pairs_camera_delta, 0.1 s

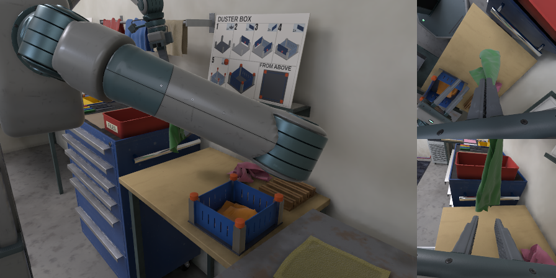R -52 -25 1044, -39 24 89, 89 -16 44, 36. L -140 -212 1091, 20 92 34, 3 -36 93, 2. Base. Camera 1428, 1 -93 -36

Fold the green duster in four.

R: position x=-9 y=-9 z=+5 rotation rx=+1.8 ry=+3.2 rz=+2.2 | L: position x=-2 y=+1 z=-1 rotation rx=-0.1 ry=-8.8 rz=-3.5 grip=-2 | base forward=+0 left=+0 turn_left=+0.0
